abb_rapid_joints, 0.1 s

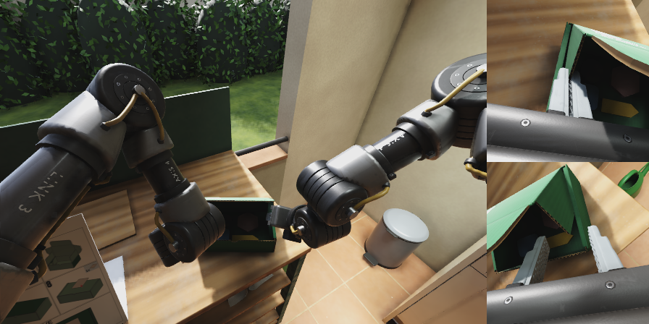R joints 108 11 -122 131 -59 -43 31, 491 -78 1022, 58 23 -78, -2 -96 -30, 50. L joints 106 -5 -141 132 -80 -53 61, 509 159 991, 74 3 -67, 6 -100 2, 2. Torso joints 804. Base. Head 3 39. Camera 136 4 1511, 78 4 -63, 5 -100 0
T_ROB_R: MoveAbsJ [108.1,11.2,-122.2,131.3,-58.9,-42.6,31.1], vmax, fine, tool0;
T_ROB_R: g_MoveTo 49.7;
T_ROB_L: MoveAbsJ [106.0,-4.8,-141.0,131.7,-79.9,-53.0,60.5], vmax, fine, tool0;
T_ROB_L: g_MoveTo 1.7;
Set_torso [804.2];
Set_base [0.0,0.0,0.0];
Set_head [2.8,39.0];

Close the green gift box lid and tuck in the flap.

T_ROB_R: MoveAbsJ [105.1,24.1,-117.4,130.7,-48.6,-36.1,16.4], vmax, fine, tool0;
T_ROB_L: MoveAbsJ [105.9,-4.6,-140.8,131.4,-79.6,-52.6,59.7], vmax, fine, tool0;
T_ROB_L: g_MoveTo 0.3;
